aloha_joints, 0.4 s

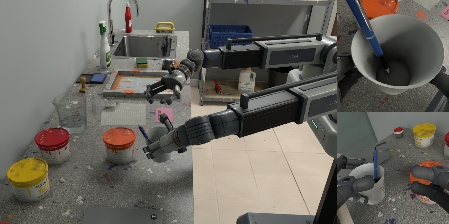R joints -17 90 135 61 -42 33, 715 177 217, 54 77 -33, 76 -62 -19, 44, tips 0 -31 130, 12 30 130, -12 30 131. L joints 27 87 173 50 -80 13, 692 292 119, 47 -61 -64, -73 -68 12, 70, tips 0 47 145, 12 -41 147, -12 -39 146. Torso joints 704. Camera 632 1150 724, 3 -87 -49, -100 -5 2
[0.473, 1.527, 0.173, 0.872, -1.404, 0.233, 0.55, 0.000, 0.047, 0.145, 0.012, -0.041, 0.147, -0.012, -0.039, 0.146, -0.289, 1.563, 0.135, 1.066, -0.733, 0.582, 0.35, 0.000, -0.031, 0.130, 0.012, 0.030, 0.130, -0.012, 0.030, 0.131, 0.704]

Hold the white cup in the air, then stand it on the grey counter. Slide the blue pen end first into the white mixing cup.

[0.524, 1.475, 0.119, 0.902, -1.147, 0.274, 0.44, 0.000, 0.040, 0.145, 0.012, -0.035, 0.146, -0.012, -0.033, 0.146, -0.299, 1.651, 0.101, 0.705, -0.759, 0.771, 0.35, 0.000, -0.031, 0.130, 0.012, 0.030, 0.131, -0.012, 0.030, 0.130, 0.704]
